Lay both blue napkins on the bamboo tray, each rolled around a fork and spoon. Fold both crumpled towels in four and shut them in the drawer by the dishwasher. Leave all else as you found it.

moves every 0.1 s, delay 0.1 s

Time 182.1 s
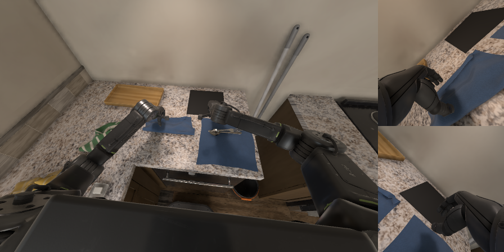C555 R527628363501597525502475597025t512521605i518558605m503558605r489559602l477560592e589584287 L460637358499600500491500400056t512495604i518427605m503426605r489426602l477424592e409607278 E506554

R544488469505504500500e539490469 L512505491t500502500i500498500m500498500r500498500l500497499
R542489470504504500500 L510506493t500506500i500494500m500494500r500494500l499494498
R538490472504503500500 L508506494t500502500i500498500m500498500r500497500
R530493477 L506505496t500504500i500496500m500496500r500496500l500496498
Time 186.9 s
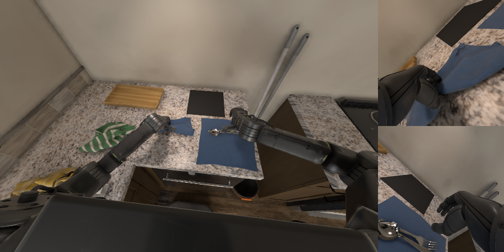C555 R550622347504594534509466594025t512521605i518558605m503558605r489559602l477560592e609579269 L465653355499600500490500400023t514471602i518438605m503434604r490431602l478432593e414612274 E506554

Lt499520502i500491500m500495500l499494499
Li500494500m500496500
Lt500507500
hold
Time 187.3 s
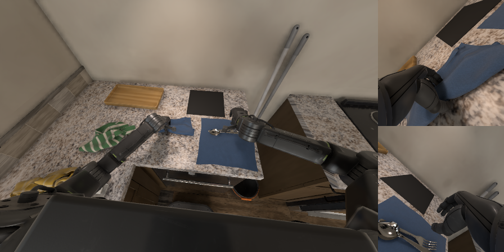C555 R550622347504594534509466594025t512521605i518558605m503558605r489559602l477560592e609579269 L465653355499600500490500400048t512490604i518429605m503429605r490429602l477427592e414612274 E506554

hold
Lt500497500i500501500r500504500l500505500
Lt500489500i500505500m500502500r500502500l500503500
Lt500495500m500505500r500504500l500504500
Lt500495500i500503500m500502500r500505500l500504500
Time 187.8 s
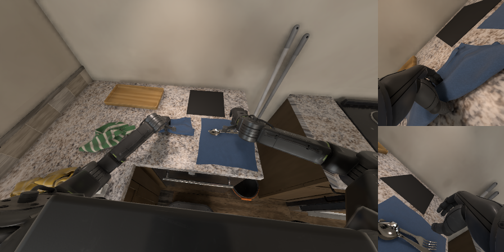C555 R550622347504594534509466594025t512521605i518558605m503558605r489559602l477560592e609579269 L465653355499600500490500400048t513489604i518430605m503429605r490431602l477430592e414612274 E506554

Lt501484497i500509499m500506499r500506500l500506500
Lt502475494i500514498m500508499r500505500
Lt503471490i500517497m500510498r500505500l500504500
Lt501484495m500509499r500507500l500506500
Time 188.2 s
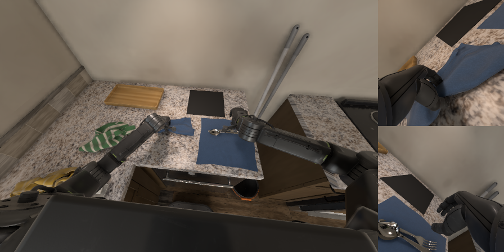C555 R550622347504594534509466594025t512521605i518558605m503558605r489559602l477560592e609579269 L465653355499600500490500400023t513474602i518440604m503435605r490436602l477435592e414612274 E506554

Lt500495498i500505499m500505499r500505500l500505500
Lt499507503i499500500m500500501r500502500l500501500
Lt499517505i500494502m500496502r500498500l500497500
Lt499520505i500492502
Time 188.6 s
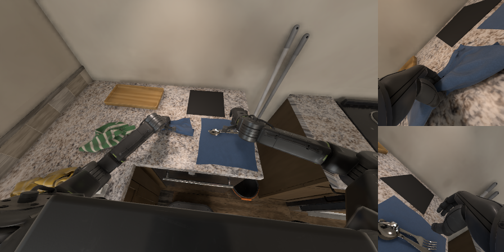C555 R550622347504594534509466594025t512521605i518558605m503558605r489559602l477560592e609579269 L465653355499600500490500400006t514463599i518447604m503443604r490441602l477440592e413612274 E506554

Lt499516503m500497501
Lt499508501
hold
hold
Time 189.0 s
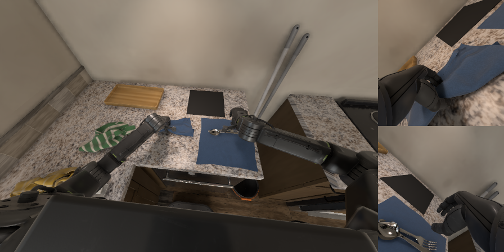C555 R550622347504594534509466594025t512521605i518558605m503558605r489559602l477560592e609579269 L465653355499600500490500400031t513482604i518439605m503439605r490439602l477437592e414612274 E506554

Lt500495500i500503500m500502500r500505500l500505500
Lt501484497i500508498m500504499r500506500l500506500
Lt502475493i500513497m500507498
Lt502476492i500513497m500507498r500505500l500504500
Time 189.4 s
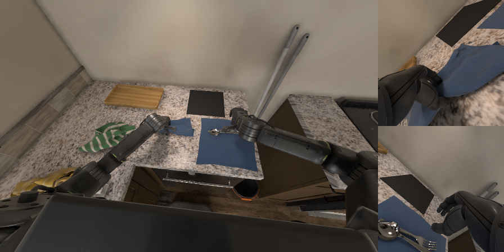C555 R550622347504594534509466594025t512521605i518558605m503558605r489559602l477560592e609579269 L465653355499600500490500400019t513474603i518444605m503441605r490443603l477442592e414612274 E506554

Lt502482492i499511497m500507498r500504500l500504500
Lt501492497i499507498m500504499r500506499l500504500
Lt501487494i499511496m500505499r500506499l500504500
Lt501489496i500510497r500506499l500503500
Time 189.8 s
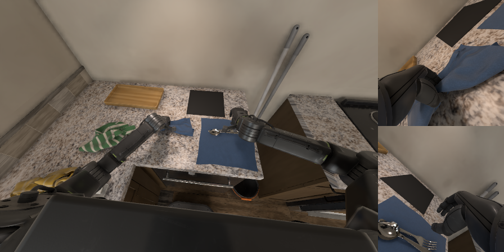C555 R550622347504594534509466594025t512521605i518558605m503558605r489559602l477560592e609579269 L465653355499600500490500400005t514465601i517448604m503447603r489445603l477446592e413612274 E506554

Lt503479489i500515494m501507498
Lt503476487i500517494m501508498r500505499l500502500
Lt503480489r501506498l500502500
Lt501477487l502504499
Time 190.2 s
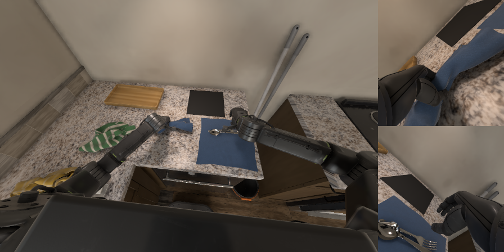C555 R550622347504594534509466594025t512521605i518558605m503558605r489559602l477560592e609579269 L465653355499600500490500400000t516463601i518451603m504453603r489450602l475446592e413612274 E506554

Li499516493m500504498l502504499
Lt500484492i499514495m500503499
Lt499489495i499511496m500501500r500501500l501501500
Lt499491497i499510497
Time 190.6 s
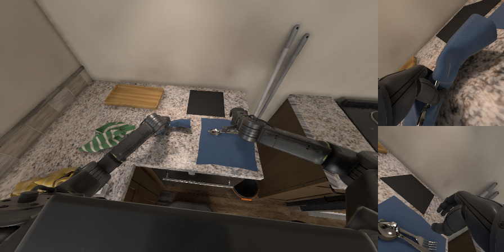C555 R550622347504594534509466594025t512521605i518558605m503558605r489559602l477560592e609579269 L465653355499600500490500400000t516461600i519450604m504454603r490453601l476449592e413612274 E506554

Lt498494499i499508498m500500501l501501500
Lt499494498
Lt499490496i499508497
Lt499491497i499508498m500501500
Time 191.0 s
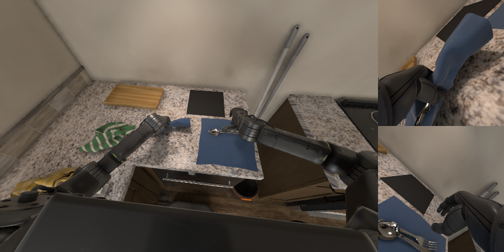C555 R550622347504594534509466594025t512521605i518558605m503558605r489559602l477560592e609579269 L465653355499600500490500400000t515463602i518451605m504454604r490453602l476448592e414612274 E506554

hold
hold
hold
Li500508497m500502499
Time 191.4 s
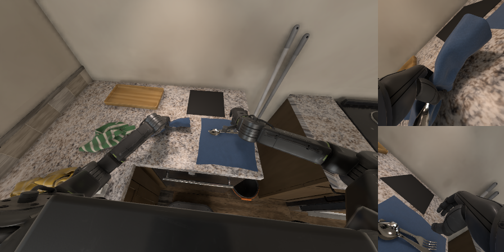C555 R550622347504594534509466594025t512521605i518558605m503558605r489559602l477560592e609579269 L465653355499600500490500400000t515463602i518452605m504453604r490453601l476448592e414612274 E506554

Lt500490496
Li499509497
hold
hold
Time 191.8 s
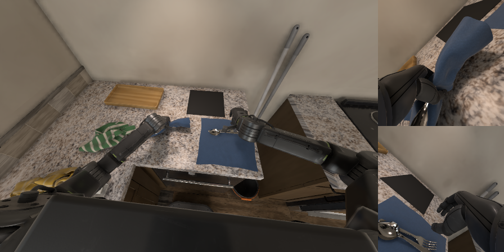C555 R550622347504594534509466594025t512521605i518558605m503558605r489559602l477560592e609579269 L465653355499600500490500400000t515463602i518452605m504454604r490453601l476449592e414612274 E506554

Lt500488495i500510496m500503499
Lt500490496i500509497
hold
hold
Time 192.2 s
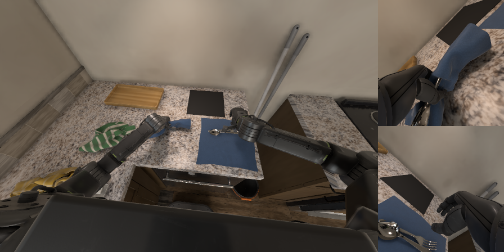C555 R550622347504594534509466594025t512521605i518558605m503558605r489559602l477560592e609579269 L465653355499600500490500400000t514463602i518452605m504455604r490453601l477450592e414612274 E506554

hold
Lt500489496
hold
Lt500488495i499511496
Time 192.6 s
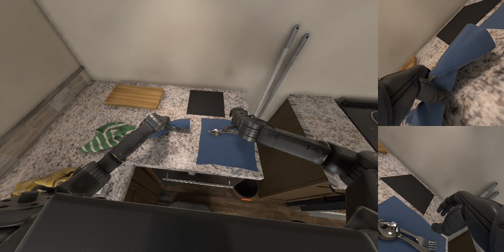C555 R550622347504594534509466594025t512521605i518558605m503558605r489559602l477560592e609579269 L465652355499600500490500400000t514462602i517451606m504455604r490453602l476450592e413612274 E506554

Lt501485493i499513495m500503499r500502499l501501500
Lt502481490i499514494m500505497
Lt503478488i500516493m500506497
Lt503482491i501514495m500505498
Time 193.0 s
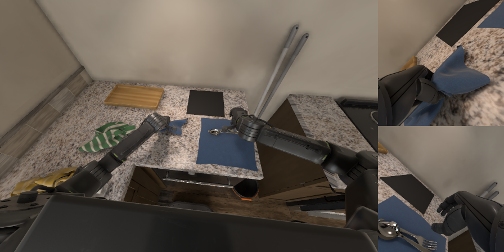C555 R550622348504594534509466594025t512521605i518558605m503558605r489559602l477560592e609579269 L465653355498600500491500400000t513463603i516452605m503454604r490454601l476448592e414612275 E506554

Lt502485493i500512496m500504499
Lt501481490i497514494m501505498l500503499
Lt502477488i497516493m501506497
Lt503474485i499518491m501507496r500501500
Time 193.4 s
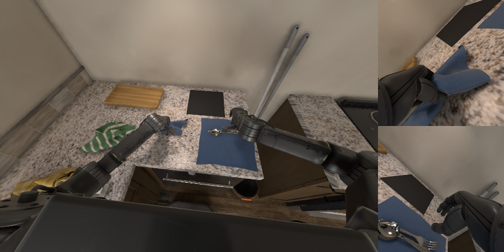C555 R550622347504594534509466594025t512521605i518558605m503558605r489559602l477560592e609579269 L465653355499600500490500400000t513463603i517453606m504455604r490454601l478450592e413612274 E506554

Lt505471482i500520490m500508496r500502500
hold
Lt504472483
Lt503473484i498520491r500502499
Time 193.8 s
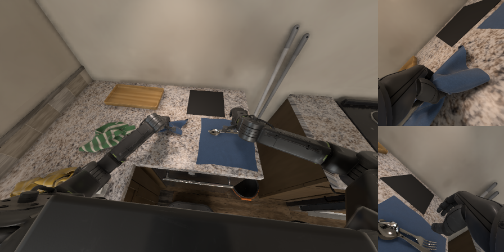C555 R550622347504594534509466594025t512521605i518558605m503558605r489559602l477560592e609579269 L465653355499600500490500400000t515463603i519452606m503456604r490455601l478451591e413612274 E506554

Lt502475486i497518492m501506497
Lt502473484i497520491m501507497
Lt503471482i497521490m501507496
hold
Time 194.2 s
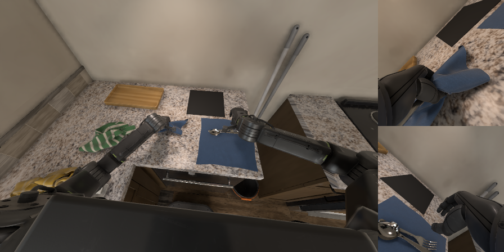C555 R550622347504594534509466594025t512521605i518558605m503558605r489559602l477560592e609579269 L465653355499600500490500400000t516463603i520452606m503456604r490455601l478451591e413612274 E506554

Lt501477487i497517492m500505497r500501500
Lt500485493i498513495m500503499r500500501l499500500
Lt500484493
Lt501488495i495509496m501503499r500501500
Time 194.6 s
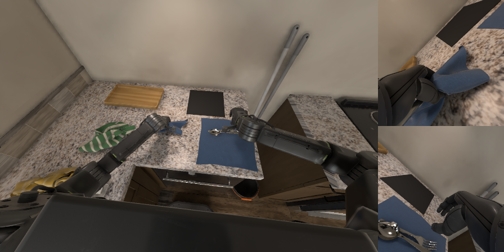C555 R550622347504594534509466594025t512521605i518558605m503558605r489559602l477560592e609579269 L465653355499600500490500400000t513462602i521453606m503455604r490455602l478451591e413612274 E506554

Li498510496
Li499511496r500502499
hold
hold
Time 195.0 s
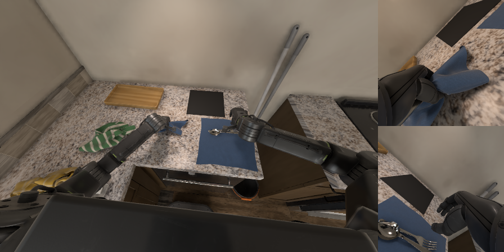C555 R550622347504594534509466594025t512521605i518558605m503558605r489559602l477560592e609579269 L465653355499600500490500400000t512462603i519453606m503454605r490455602l477450591e414612274 E506554

hold
hold
hold
hold
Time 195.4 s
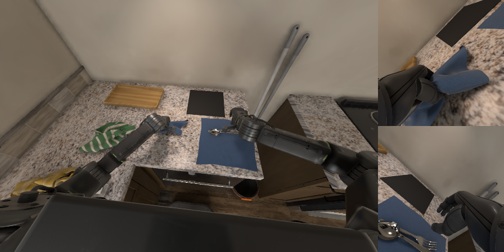C555 R550622347504594534509466594025t512521605i518558605m503558605r489559602l477560592e609579269 L465653355499600500490500400000t512462603i519453606m503454605r489455602l477450591e414612274 E506554

hold
hold
hold
hold
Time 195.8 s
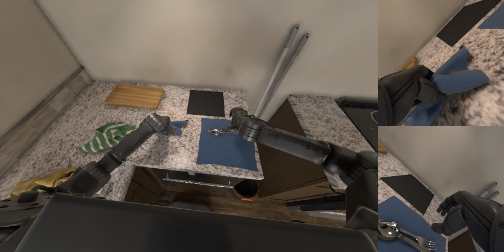C555 R550622347504594534509466594025t512521605i518558605m503558605r489559602l477560592e609579269 L465653355499600500490500400000t512462603i519453606m503454605r489455602l477450591e414612274 E506554

hold
hold
hold
hold
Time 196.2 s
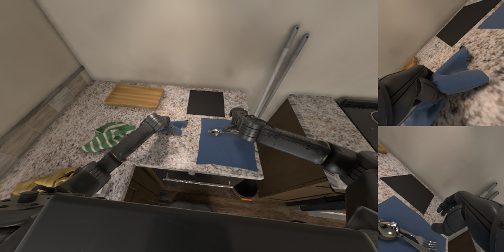C555 R550622347504594534509466594025t512521605i518558605m503558605r489559602l477560592e609579269 L465653355499600500490500400000t512462603i519453606m503454605r489455602l477450591e414612274 E506554

hold
hold
hold
hold
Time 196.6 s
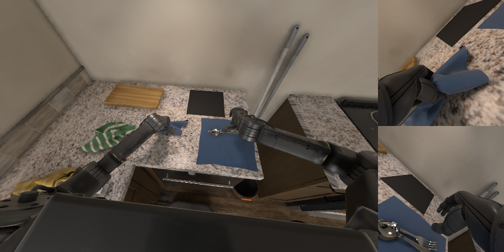C555 R550622347504594534509466594025t512521605i518558605m503558605r489559602l477560592e609579269 L465653355499600500490500400000t512462603i519453606m503454605r489455602l477450591e414612274 E506554

hold
hold
hold
hold
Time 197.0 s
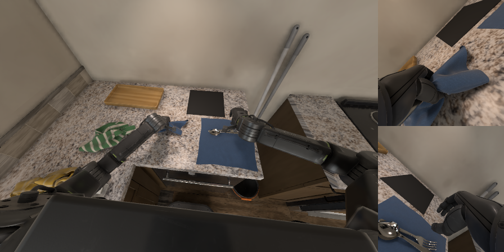C555 R550622347504594534509466594025t512521605i518558605m503558605r489559602l477560592e609579269 L465653355499600500490500400000t512462603i519453606m503454605r489455602l477450591e414612274 E506554

hold
hold
Lt503485493i498512495
Lt504482491i498514494m500506497r500502499
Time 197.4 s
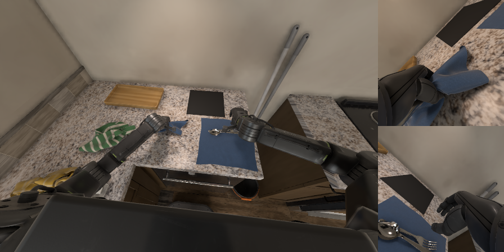C555 R550622347504594534509466594025t512521605i518558605m503558605r489559602l477560592e609579269 L465653355499600500490500400000t512462603i519453606m503454605r490455602l477449592e413612274 E506554

Lt504479489i498516493m500507496
Lt505476487i498517492m501508496r500502499
Lt506473484i498519491m501509496
Lt506471482i497520490m501509495r501502499
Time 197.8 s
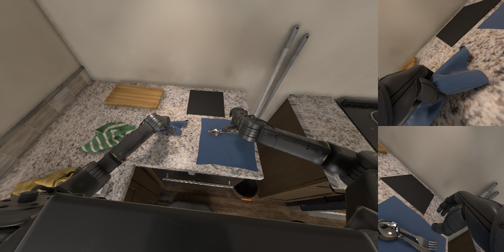C555 R550622347504594534509466594025t512521605i518558605m503558605r489559602l477560592e609579269 L465653355499600500490500400000t512462603i519453606m503454605r489457601l477449592e413612274 E506554

Lm501510495
Li498521490
Lr500501500l500502500
hold
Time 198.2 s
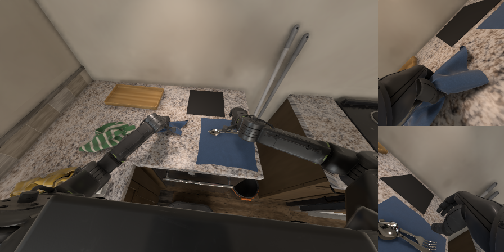C555 R550622347504594534509466594025t512521605i518558605m503558605r489559602l477560592e609579269 L465653355499600500490500400000t511462602i519453606m503454605r490458600l477449592e413612274 E506554

hold
hold
Lr500501500l500502499
hold
